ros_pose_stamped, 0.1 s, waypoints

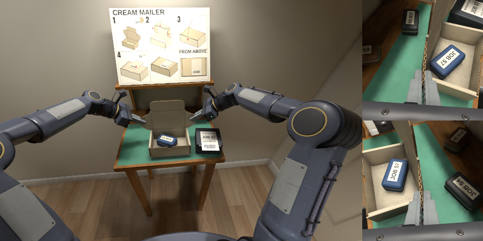R 579 -114 139, 21 70 -68, 96 -27 1, 2. L 577 126 140, 22 -70 -68, -96 -29 -1, 2. Camera 55 -7 597, 74 -7 -66, -9 -100 0
right_pose: {position: {x: 0.5793, y: -0.1139, z: 0.1394}, orientation: {x: -0.731, y: -0.553, z: -0.322, w: 0.238}}
right_gripper: {position: 0.0024}
left_pose: {position: {x: 0.5774, y: 0.1258, z: 0.1396}, orientation: {x: 0.736, y: -0.546, z: 0.325, w: 0.234}}
left_gripper: {position: 0.0024}

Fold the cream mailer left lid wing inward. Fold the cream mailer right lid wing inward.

right_pose: {position: {x: 0.5719, y: -0.1069, z: 0.1349}, orientation: {x: -0.761, y: -0.512, z: -0.330, w: 0.223}}
right_gripper: {position: 0.0005}
left_pose: {position: {x: 0.5697, y: 0.1185, z: 0.1340}, orientation: {x: 0.763, y: -0.509, z: 0.332, w: 0.221}}
left_gripper: {position: 0.0000}
